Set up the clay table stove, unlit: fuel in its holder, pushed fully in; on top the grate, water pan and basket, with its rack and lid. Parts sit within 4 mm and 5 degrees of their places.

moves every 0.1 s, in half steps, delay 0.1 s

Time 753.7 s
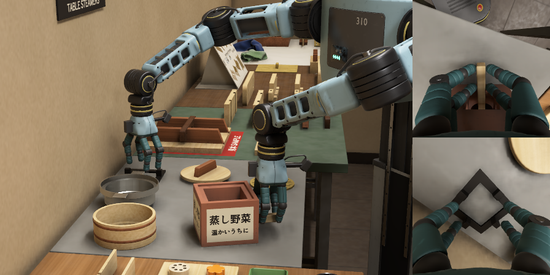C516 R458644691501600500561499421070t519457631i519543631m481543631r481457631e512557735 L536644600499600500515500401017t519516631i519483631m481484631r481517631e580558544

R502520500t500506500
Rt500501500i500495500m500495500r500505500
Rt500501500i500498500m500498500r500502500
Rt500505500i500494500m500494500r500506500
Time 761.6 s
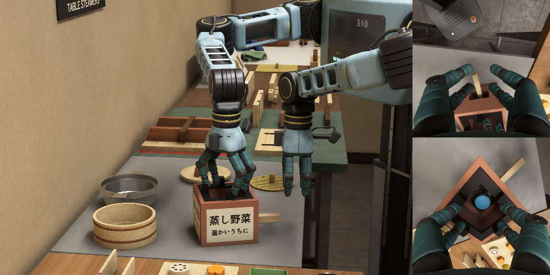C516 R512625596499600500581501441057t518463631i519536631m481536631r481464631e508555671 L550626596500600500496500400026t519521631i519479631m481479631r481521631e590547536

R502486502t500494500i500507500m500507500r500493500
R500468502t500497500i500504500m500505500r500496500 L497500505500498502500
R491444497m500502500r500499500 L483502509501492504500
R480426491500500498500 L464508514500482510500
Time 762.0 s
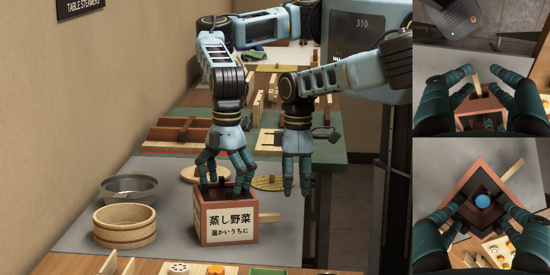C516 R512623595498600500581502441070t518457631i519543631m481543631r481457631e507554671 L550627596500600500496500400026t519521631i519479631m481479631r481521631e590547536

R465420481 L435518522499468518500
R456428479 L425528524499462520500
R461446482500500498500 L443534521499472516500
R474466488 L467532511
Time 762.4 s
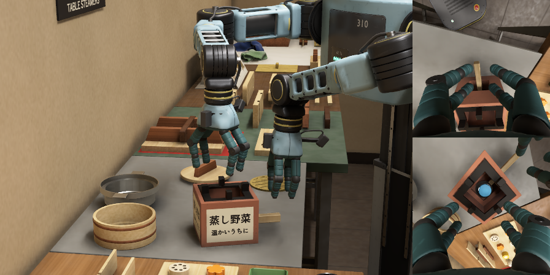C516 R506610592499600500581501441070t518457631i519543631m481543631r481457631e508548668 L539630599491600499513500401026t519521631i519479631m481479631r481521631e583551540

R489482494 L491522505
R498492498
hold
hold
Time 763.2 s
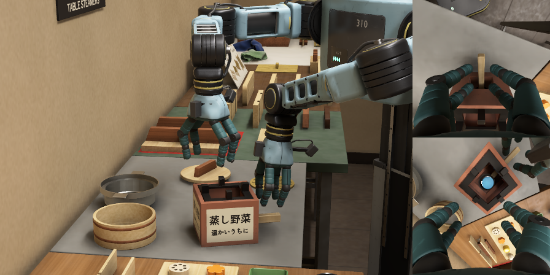C516 R503607591500600500581500441070t518457631i519543631m481543631r481457631e509548667 L537635600488599498517500401026t519521631i519479631m481479631r481521631e582553541

L500538500
L500542500
L502540502t500496500i500505500m500506500r500495500e495518507
L502532502e497514505
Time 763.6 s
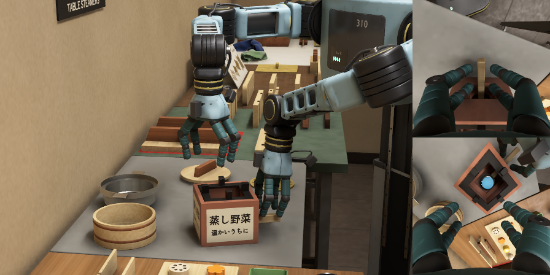C516 R503607591500600500581500441070t518457631i519543631m481543631r481457631e509548667 L536641600488599498517500401026t519521631i519479631m481479631r481521631e582556542

L502520502t500496500i500505500r500495500e495504505
L500510502t500496500i500505500m500506500r500495500e498506502
Lt500496500i500505500m500506500r500495500e500502500
Lt500496500i500505500m500506500r500495500
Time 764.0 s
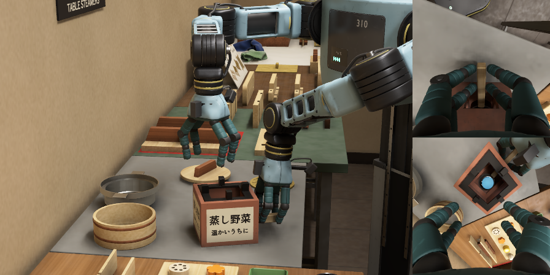C516 R503607591500600500581500441070t518457631i519543631m481543631r481457631e509548667 L536645600488599498517500401013t519515631i519486631m481487631r481515631e581558543

Lt500496501i500501500m500501500r500500499
Lt500493497i500512495m500513494r500487495
Lt500486492i500524487m500525486r500475487
Lt500483490i500529483m500530482r500471484
Lt500484492i500527485m500528484r500473485
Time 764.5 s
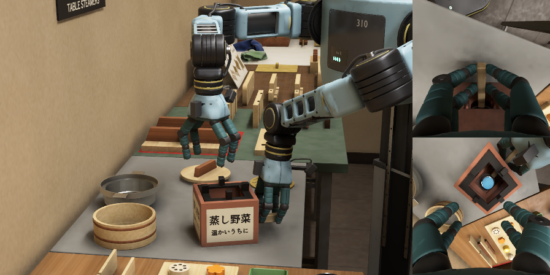C516 R503607591500600500581500441070t518457631i519543631m481543631r481457631e509548667 L536645600488599498517500401009t519513630i519488631m481488631r481513631e581558543

L503498504t500482491i500530482m500531481r500469482
L501498504t500481490i500531480m500532479r500468480
hold
hold
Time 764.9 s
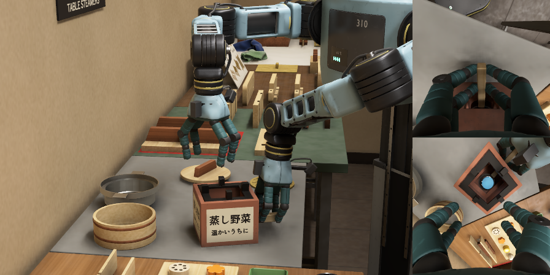C516 R503607591500600500581500441070t518457631i519543631m481543631r481457631e509548667 L536645600488599498517500401008t519512630i519489630m481489631r481513631e581558543

hold
L501500504
L501500506
hold
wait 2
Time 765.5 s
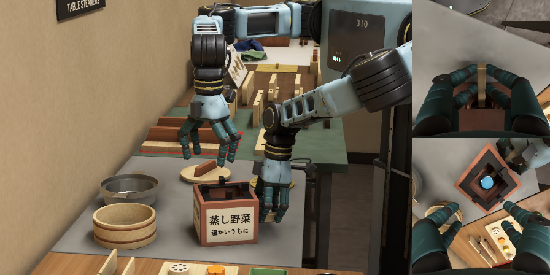C516 R503607591500600500581500441070t518457631i519543631m481543631r481457631e509548667 L536645600488599498517500401008t519512630i519489630m481489631r481513631e580558543

L503498504t500485493i500525487m500525486r500474486
Lt500495498i500509496m500509496r500491496
Lt500501500i500499500m500499500r500501500
R501500504t500501500i500498500m500499500r500501500 L500496502t500503500i500497500m500497500r500503500
R494504511i500499500 L500486502t500505500i500495500m500495500r500505500
R481508523 L502472502t500507501i500493500m500491500r500507500
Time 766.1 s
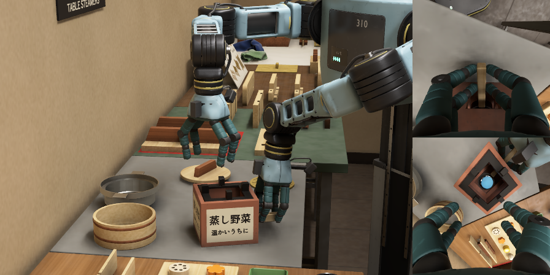C516 R503607591500600500581500441069t518457631i519542631m481543631r481457631e508548668 L536644601488599498517500401013t519515630i519486631m481486631r481516631e580558543

R458518545500504500500r500501500 L514448498501508496500t500505501m500493500r500505500
R436526567500508500500 L529428491502518490500m500496500
R420536585500510500500 L552422486501530484500
R411538593500512500500 L568430481501536480500e537450468
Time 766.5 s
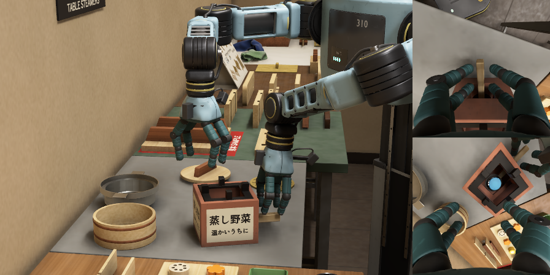C516 R497609597500600500580500440068t518458631i519542631m481542631r481458631e506549673 L538637600490599499513500401025t519520631i519480631m481479631r481521631e582554541

R408540597500514500500 L564448482501530484500
R406540598500514500500 L550466486
R406542598500514502500 L529482493
R406542596500512502500 L514492498499502496500
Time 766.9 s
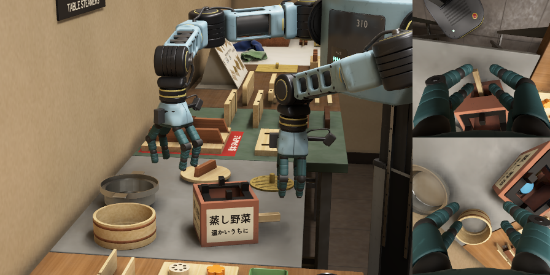C516 R480617615500600500575499433068t518458631i519542631m481542631r481458631e502552689 L549627597499600501495501400025t519521631i519479631m481479631r481521631e589547536

R408542597500512502500
R408542595500512500500 L502500502
R413544593500512500500
R424548581500510502500
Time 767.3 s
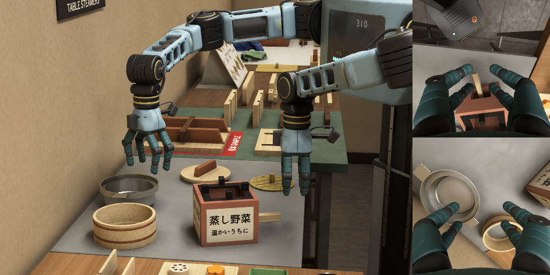C516 R464625631501600500570499428068t518458631i519542631m481542631r481458631e502556697 L550626597500600501495501400025t519521631i519479631m481479631r481521631e589547536

R448546557
R472540531
R492526511
hold
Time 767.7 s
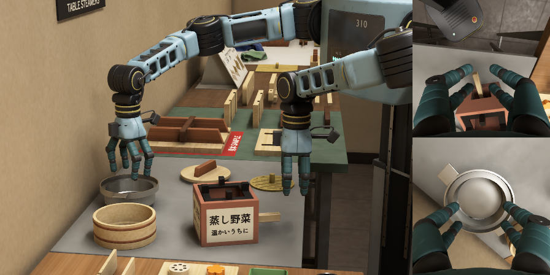C516 R455632640500600500567500426068t518458631i519542631m481542631r481458631e502559698 L550627597500600501495501400025t519521631i519479631m481479631r481521631e589547536

R504502499500500500500
hold
hold
hold
hold
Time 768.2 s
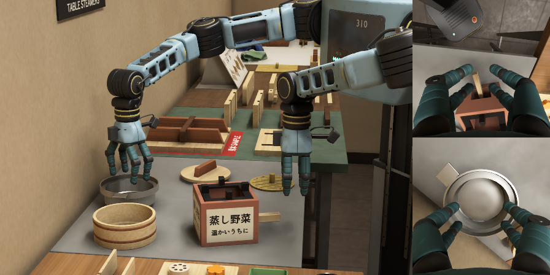C516 R455633640500600500567500426068t518458631i519542631m481542631r481458631e502559698 L550627597500600501495501400025t519521631i519479631m481479631r481521631e589547536

hold
R504498499 L502500498
hold
hold
R502498500
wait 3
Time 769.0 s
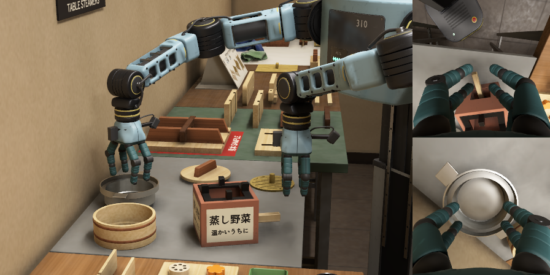C516 R455633640500600500567500426068t518458631i519542631m481542631r481458631e502559698 L550627596500600501495501400025t519521631i519479631m481479631r481521631e589547536

R504506499
R504516501
R504530501
R502540502500502500500
R502546500
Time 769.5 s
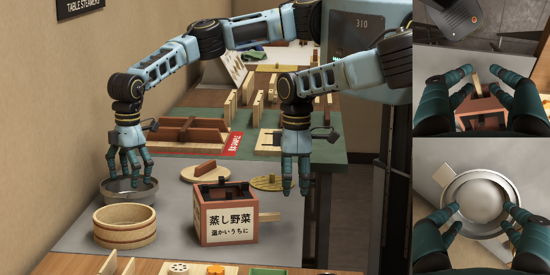C516 R455638640500600500567500426068t518458631i519542631m481542631r481458631e502561697 L550627596500600501495501400025t519521631i519479631m481479631r481521631e589547536

R502542500t500494500i500506500m500506500r500494500
R502532502t500492500i500509500m500508500r500491500
R502520502500500502500i500508500r500492500
Rt501495500m500506500
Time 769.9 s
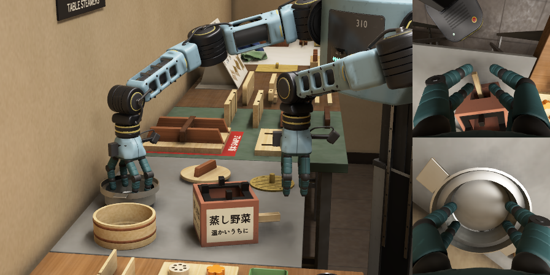C516 R455643640500600500566500425076t518454631i519546631m481545631r481454631e503564695 L550627596500600501495501400025t519521631i519479631m481479631r481521631e589547536

Ri500506500m500507500r500494500
R502508502t501494500i500508500m500509500r500494499
R502506502t501493499i500509499m500510499r500493499
R504492501t501492499i500510499m500511499r500492499
R506472499t500491499i500511498m500512498r500491498
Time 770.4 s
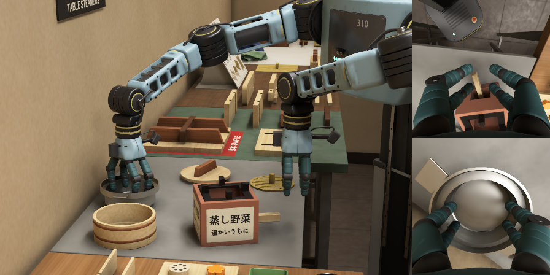C516 R455643640500600500566500425076t519454631i519545632m481545632r481454632e503564694 L550627596500600501495501400025t519521631i519479631m481479631r481521631e589547536

R520436489500496500500t500490499i500512498m500513498r500490498
R538402474500492500500i500513498m500514498r500489498 L504498501
R562386458500488500500t501489498i500514498m500516497
R578384445500486500500t501488498i500515498m500517497r500488498e492444501
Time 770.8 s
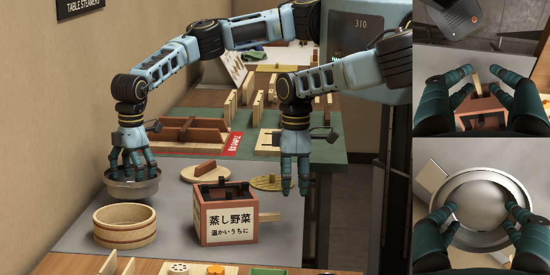C516 R459631636500600500569500428076t518454632i519545632m481545632r481454631e502558698 L550627597500600501495501400025t519521631i519479631m481479631r481521631e589547536

R587390436500484500500t501487498i500516498m500518497r500487498
R594396431500482500500i500517497m500519496r500486498
R600406426500482498500t501486497i500518496m500520495r500485497
R605414423500484498500t501485497i500519496m500521495r500484497
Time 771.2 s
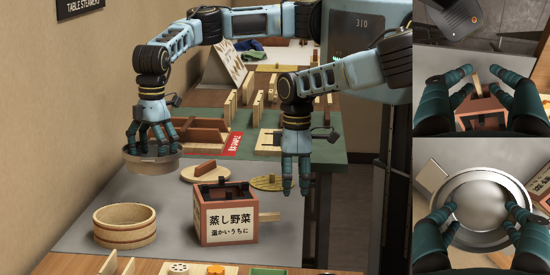C516 R474614625499600500576501434076t518453632i519545632m481545632r481454632e501550697 L550627596500600501495501400025t519521631i519479631m481479631r481521631e589547536

R611428420500484498500t501484496i500520495m500522494
R616442415500484500500i500521495m500523494r500483497
R620466412500482500500t501483496i500522494m500524494r500482496
R622488410500482500500t501482496i500523494m500525494r500481496
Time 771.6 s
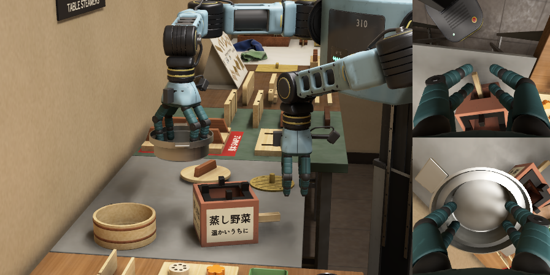C516 R493604610499600500581501442076t518453632i519545632m481545632r481454632e502546687 L550627596500600501495501400025t519521631i519479631m481479631r481521631e589547536

R616514415500484498500t501481495m500526493
R605532423500488498500i500525493m500527492r500480495
R575542448t501480495m500528492r500479495
R542542471t501479495i500527493m500530492r500478495
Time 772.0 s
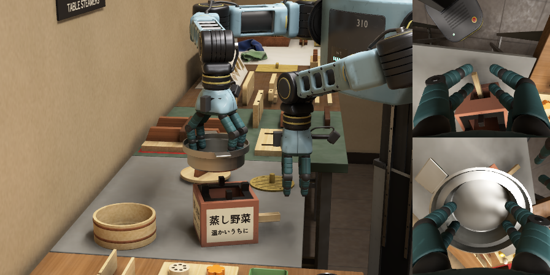C516 R509607598500600501585501448076t518453631i519546632m481545631r481454632e505547676 L550627596500600501495501400025t519521631i519479631m481479631r481521631e589547536

R517530491t501478494i500527492m500530491r500477494
Rt501477494i500528492m500531491r500476494
Ri500529492m500532491r500475494
Rt502476494i500530491m500534490
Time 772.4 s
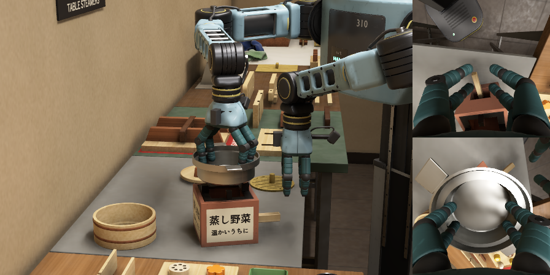C516 R512612595500600500586500448076t518453631i519546631m481545631r481454632e507550671 L550627596500600501495501400025t519521631i519479631m481479631r481521631e589547536

Rt502475493i500531490r500474493
Rt502474493i500532490m500535489r500473493
Ri500533490m500536488r500472492
Rt502473493i500534490m500537488r500471492
Rt502472492i500535489m500538487
Ri500536488m500539486r500470491
Rt502471491m500540486r500469491
Rt502470491i500537487m500541485r500468490
Rt502469491i500538487m500542485
Rt502468490i500539486m500543484r500467489
Ri500540486r500466489
R500502502t502467489i500541485m500544483r500465489
R498506502498502500500t502466489i500542484r500465488
R498510502m500545482r500464488
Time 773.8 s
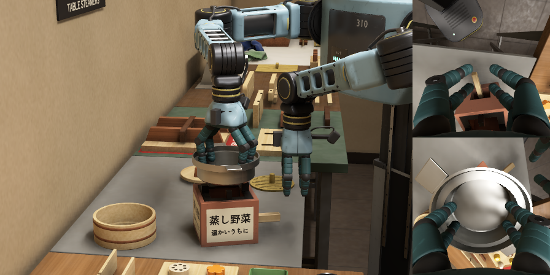C516 R512612595500600500586500448076t518453632i519546632m481545632r481454632e507550672 L550627596500600501495501400025t519521631i519479631m481479631r481521631e589547536

R501510504t502466488i500543483r500463487
R503510504i500544482m500546481r500462487
R503510504t502465488i500545482m500547480r500462486
R502510502i500545481r500461485
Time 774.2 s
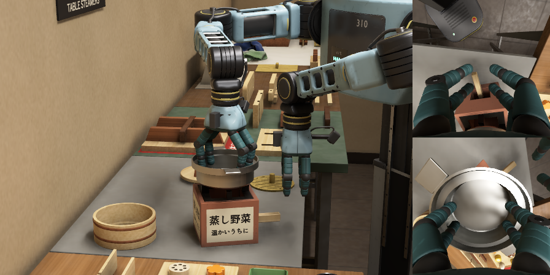C516 R512614595500600499585500448076t518453632i519546632m481545632r481454632e507551672 L550627596500600501495501400025t519521631i519479631m481479631r481521631e589547536

R502510502r500460485
R502510502i500546481
R500508502i500546480r500459484
R502498502r500458483
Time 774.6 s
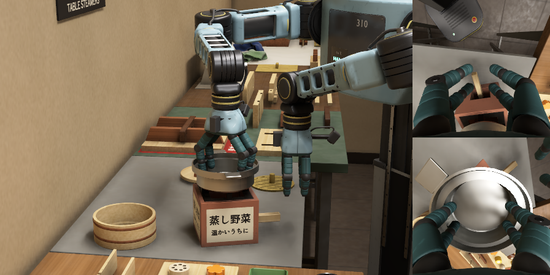C516 R512616595500600499585500448076t518453632i519546632m481545632r481454632e507552672 L550627596500600501495501400025t519521631i519479631m481479631r481521631e589547536

R500498502
Rt503465488r500457483
Rr500457482
Rr500456482
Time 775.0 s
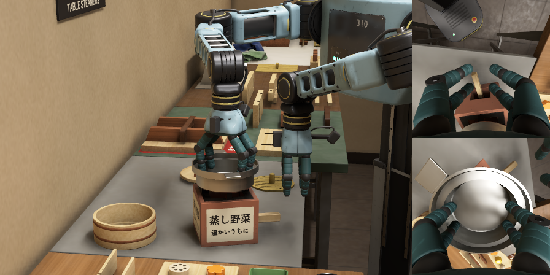C516 R512616595500600499585500448076t518453632i519546632m481545632r481453632e507552671 L550627596500600501495501400025t519521631i519479631m481479631r481521631e589547536

hold
Rr500456481
R503498504r500455481
R503498506r500455480
hold
Rt502476493i500532489m500532489r500468489
Rt501496499i500506499m500506499r500494499
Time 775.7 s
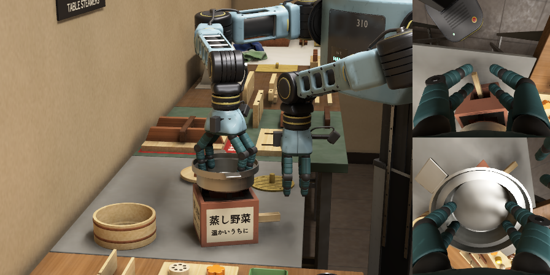C516 R512616596500600499585500448076t519453631i519545631m481544631r481453631e507552672 L550627596500600501495501400025t519521631i519479631m481479631r481521631e589547536

R500498502500500502500t500502500i500499500m500499500r500502500
R500486502t500504500i500497500m500498500r500504500 L502490502
R500472502t500504500m500497500r500504500 L502478502
R502442502t500504500i500497500r500505500 L502450502
R503416504t500504500i500493500m500492500r500507500 L502422502
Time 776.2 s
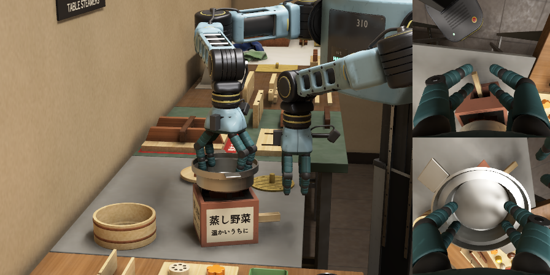C516 R512614596499600499585501448071t519456631i519543631m481543631r481456631e507551672 L550625596500600501495501400025t519521631i519479631m481479631r481521631e590546536

R503410504t500501500i500499500m500499500r500501500 L500400502
R503426504502500498500t500501500r500501500 L502394502498500500500
R502452502r500499500 L503408504
L500430502
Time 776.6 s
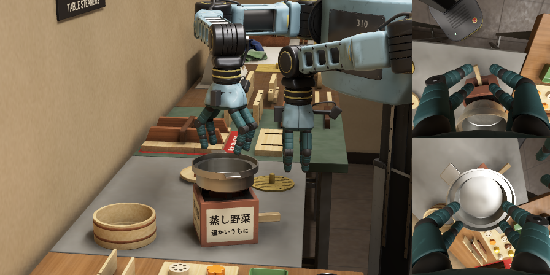C516 R512601596499600499585501448065t519459631i519540631m481539631r481459631e506545672 L550611596500600501495500400025t519521631i519479631m481479631r481521631e592540535

L500458502
hold
hold
hold
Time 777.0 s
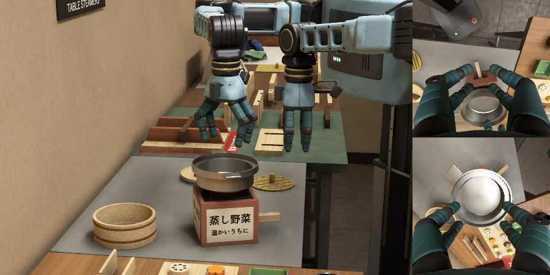C516 R512598596500600500585500448066t519459631i519541631m481541631r481459631e507544672 L550602596500600500495500400025t519521631i519479631m481479631r481521631e594536535

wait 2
R501500504
L501500504
hold
R501500504
hold
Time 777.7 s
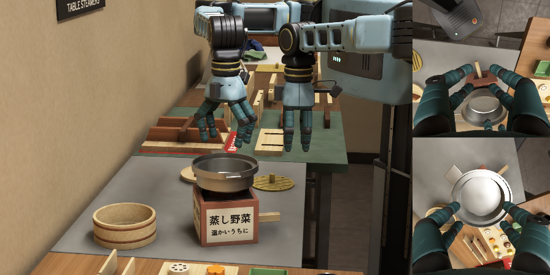C516 R512598596500600500585500448066t519459631i519541631m481541631r481459631e507544672 L550602596500600500495500400025t519521631i519479631m481479631r481521631e593536535

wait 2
B500500498
B503502489
B507505475
B511508459
B515511445
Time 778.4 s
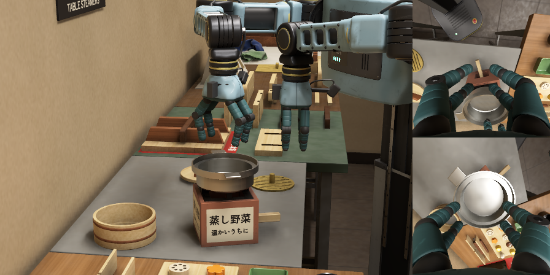C516 R510598598500600500584500445066t519459631i519541631m481541631r481459631e506544674 L548602597500600500492500400025t519521631i519479631m481479631r481521631e589536534

B518513434
R500498502 B520514427
B520513425
B520513427
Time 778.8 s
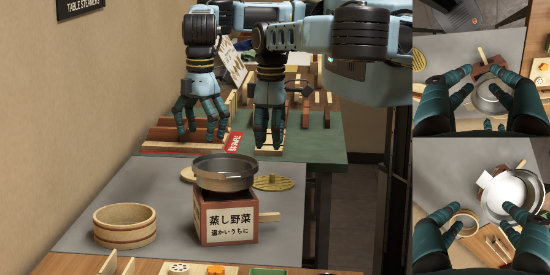C516 R497598609500600500573500431066t519459631i519541631m481541631r481459631e508544685 L534602602500600500474500403025t519521631i519479631m481479631r481521631e564536533

B518512433
B516511442
B512508454
B508506469
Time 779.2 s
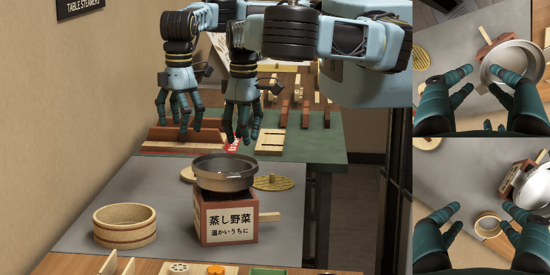C516 R485598627500600500556500417066t519459631i519541631m481541631r481459631e512544700 L520602612500600500454500411025t519521631i519479631m481479631r481521631e532536538

B504503486
hold
hold
hold
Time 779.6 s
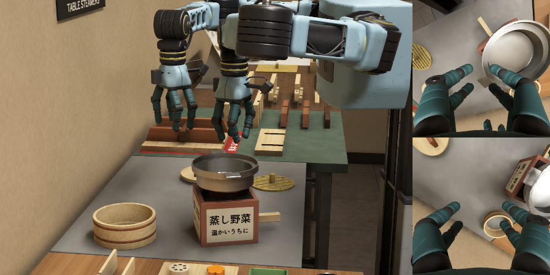C516 R483598630500600500553500415066t519459631i519541631m481541631r481459631e512544701 L517602614500600500451500413025t519521631i519479631m481479631r481521631e529536539

hold
L500500502
hold
hold
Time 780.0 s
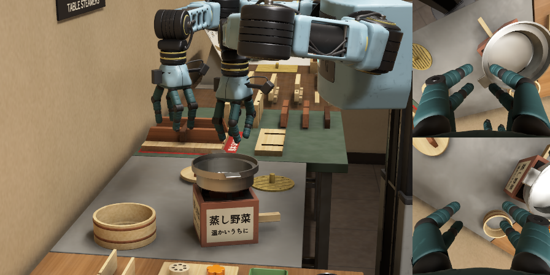C516 R483598630500600500553500415066t519459631i519541631m481541631r481459631e512544701 L517602614500600500451500413025t519521631i519479631m481479631r481521631e529536539

hold
R506504513t500510500i500490500m500489500r500511500
R511514529500498500500t500512500i500488500m500488500r500512500 L500498500t500507500i500494500m500494500r500506500
R517528558500492500500t500512500i500488500m500488500r500512500 L490494498t500518500i500482500m500482500r500518500
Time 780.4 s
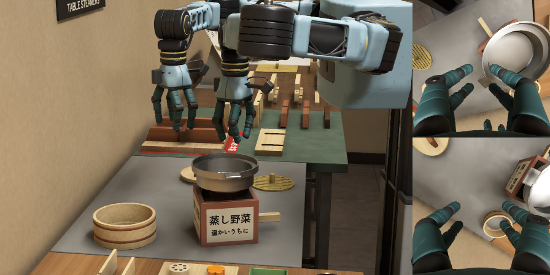C516 R483598630500600500553500415062t519461631i519539631m481539631r481461631e512544701 L517602614500600500451500413025t519521631i519479631m481479631r481521631e529536539

R525540581500484500500t500512500i500488500m500488500r500512500 L474488492t500522500i500478500m500478500r500522500
R531550605500476500500t500503499i500496499m500496499r500504499 L444488480
R534558614500472500500t500508498i500488497m500488497r500513497 L414490469
R537562620500472500500t500503499i500497499m500497499r500503499 L390500458
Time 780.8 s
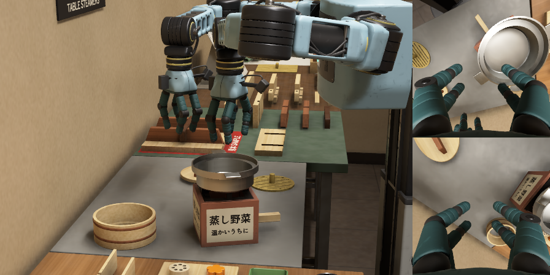C516 R486604642500600500559500420034t519475631i519526631m481525631r481475631e514546713 L513600612500600500451500413065t519542631i519460631m481460631r481540631e529536538

R537562620502470498500t500508498i500489497m500489497r500511497 L377508452
R537562622502470498500t500500501i500500501m500500501r500499501 L373524451
R537560620502470498500t500503500i500494499m500494499r500506499 L375538451
R537562620502470500500t500498502i500503502m500503502r500497502 L379554452
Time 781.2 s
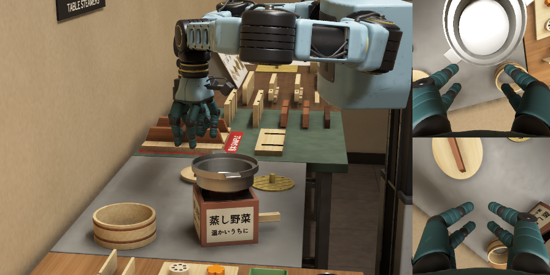C516 R493616665500600500574500433022t519480630i519519630m481518629r481482630e525552737 L491602604501600500451501413071t519544631i519457631m481457631r481544631e528540539

R537562618502470500500m500503502 L386566455
R534564612502476500500t500498501 L390576457
R530564599500482500500r500498501 L396584460
R521558568500490500500m500501500 L405590462
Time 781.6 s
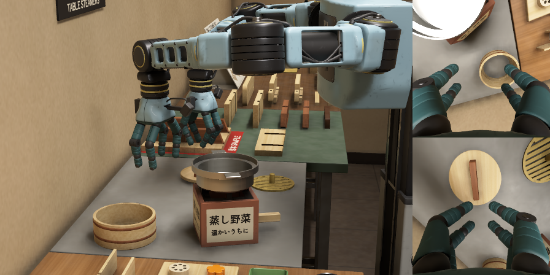C516 R498626682500600500583500444025t519479631i519520631m481520631r481480631e535554747 L473612597501600500451501413071t519544631i519456631m481457631r481544631e525544543

R514548536r500499500e518504513 L420590468
R506528511502498500500e500502500 L448578478
L474560488
L493536495
